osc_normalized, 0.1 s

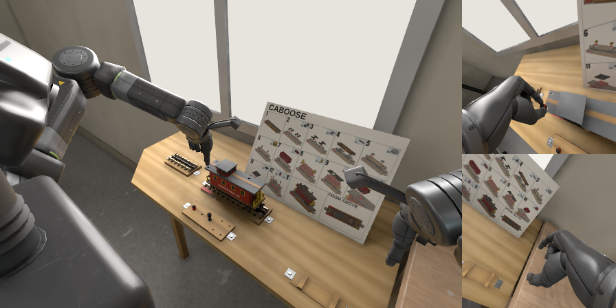R 444 -327 197, 0 0 -100, 100 0 0, 41, tips 15 8 124, 15 85 125, 7 43 74, -10 40 66, -22 39 60. L 476 192 141, 0 1 -100, -71 -71 -1, 1, tips 15 -34 124, 16 -57 126, 6 -44 67, -10 -41 60, -21 -40 54. Base. Camera 57 -278 586, 62 54 -56, 64 -77 -3

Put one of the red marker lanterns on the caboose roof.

[0.000, 0.000, 0.000, 0.000, 0.000, 0.000, 0.14, 0.000, 0.000, 0.000, 0.000, 0.000, 0.000, 0.000, 0.000, 0.000, 0.000, 0.000, 0.000, 0.000, 0.000, 0.000, -0.003, 0.000, -0.003, -0.001, -0.009, 0.000, 1.00, 0.000, 0.000, 0.000, 0.000, 0.000, 0.000, 0.000, 0.000, 0.000, 0.000, 0.000, 0.000, 0.000, 0.000, 0.000, 0.000, 0.000, 0.000]
